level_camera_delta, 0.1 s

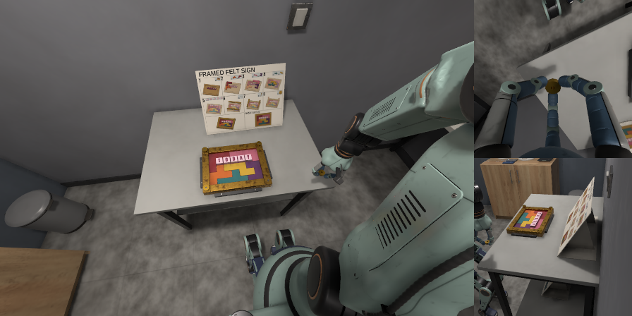R 340 566 287, 1 100 1, -68 0 73, 21, tips 0 -19 146, 17 9 146, -16 9 146. Base. Camera 656, 0 85 53, 100 0 0

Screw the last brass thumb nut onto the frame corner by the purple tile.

R463483499500448500486t500505498i492496497m508496497 B500500500
